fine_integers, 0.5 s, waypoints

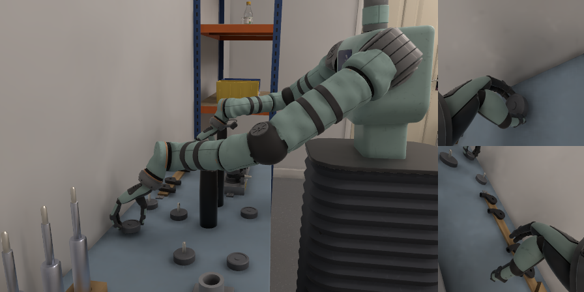R 532 -228 83, -1 0 -100, 92 40 -1, 70, tips 12 -3 104, 18 80 105, 3 80 106. L 638 238 26, 0 0 -100, -88 -47 0, 41, tips 12 -13 105, 20 -66 105, 3 -68 105. Base. Camera 287 1020 451, 15 -96 -25, -99 -15 1
53231,-22822,8265,-17136,-26216,89,7014,1232,-262,10437,1797,8018,10536,318,8006,10553,63773,23753,2558,-26943,16095,10,4145,1239,-1317,10453,1976,-6622,10536,328,-6823,10509,0,0,0

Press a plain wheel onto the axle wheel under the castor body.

63163,-25533,6465,-17363,-26221,-2,7031,1224,-297,10434,1793,8039,10532,324,8019,10552,59751,17058,10558,-22133,22317,36,2682,1649,-4910,9157,1736,-4127,9834,423,-5418,10108,-1,-1,-1
